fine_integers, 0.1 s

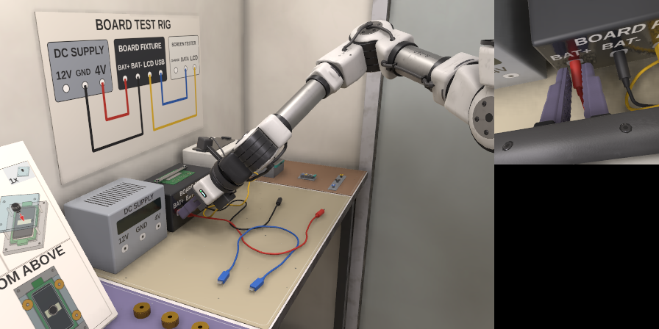R 792 161 49, 70 16 -69, 22 -97 0, 13. Base. Camera 174 731 430, 59 -74 -32, -78 -62 0
79166,16093,4873,-27955,-3166,-11905,1302,0,0,0

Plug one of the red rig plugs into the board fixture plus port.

79088,16117,4885,-27881,-3205,-11973,2457,-24,-7,0
